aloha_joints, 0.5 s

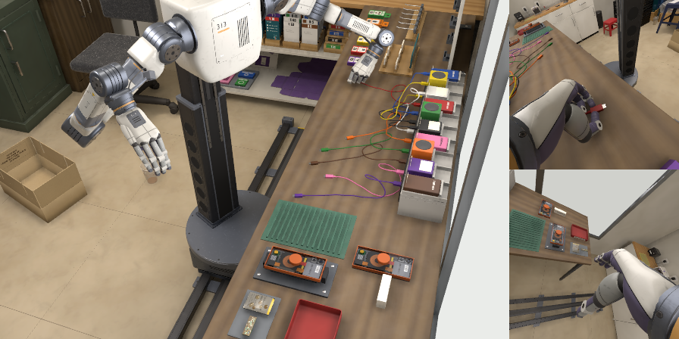R joints -14 59 56 126 75 -102 9, 359 -480 371, 0 0 -100, 100 0 0, 96, tips 15 -12 123, 21 106 124, 4 106 125, -13 107 122, -28 104 102. L joints -29 57 18 56 96 -98 -117, 139 600 -5, -33 -9 -94, -24 97 0, 2, tips 18 -34 106, 18 -58 107, 6 -44 65, -10 -41 57, -21 -40 52. Torso joints 788. Base. Camera 1350 -943 1237, -58 47 -66, 67 74 -6
[-0.510, 1.001, 0.320, 0.979, 1.682, -1.705, -2.036, 0.02, 0.018, -0.034, 0.106, 0.018, -0.058, 0.107, 0.006, -0.044, 0.065, -0.010, -0.041, 0.057, -0.021, -0.040, 0.052, -0.240, 1.026, 0.982, 2.199, 1.309, -1.780, 0.158, 1.00, 0.015, -0.012, 0.123, 0.021, 0.106, 0.124, 0.004, 0.106, 0.125, -0.013, 0.107, 0.122, -0.028, 0.104, 0.102, 0.788, 0.000, 0.000, 0.000]

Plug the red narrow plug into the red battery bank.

[-0.592, 1.010, 0.401, 1.049, 1.712, -1.714, -1.983, 0.00, 0.018, -0.036, 0.105, 0.019, -0.054, 0.106, 0.006, -0.045, 0.063, -0.010, -0.043, 0.056, -0.022, -0.042, 0.051, -0.240, 1.026, 0.983, 2.199, 1.310, -1.781, 0.158, 1.00, 0.015, -0.012, 0.123, 0.021, 0.106, 0.124, 0.004, 0.106, 0.125, -0.013, 0.107, 0.122, -0.028, 0.104, 0.102, 0.788, 0.000, 0.000, 0.000]
